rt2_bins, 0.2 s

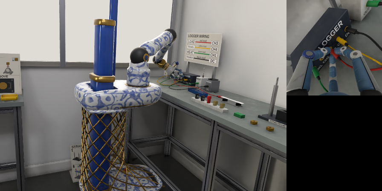R 597 304 897, 76 -35 -55, -64 -22 -74, 13, tips 0 -19 146, 12 3 144, -13 1 145. Base. Camera -555 -1274 1190, 45 86 -23, 89 -44 7

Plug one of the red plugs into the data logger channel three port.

0 130 128 128 125 115 134 254 128 128 128 128 128 128 128 128 128 128 128 128
